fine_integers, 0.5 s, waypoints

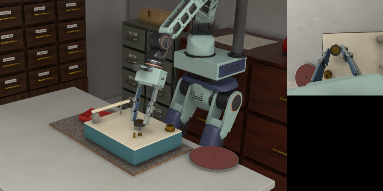R 655 264 150, 42 11 -90, 24 -97 -1, 42. Base. Camera 1704 1394 828, -64 -68 -36, -73 68 2
65529,26446,14996,-29804,-3627,-6853,4214,0,0,0

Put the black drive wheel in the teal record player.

65548,26539,13334,-29736,-3652,-6899,2742,-10,25,0
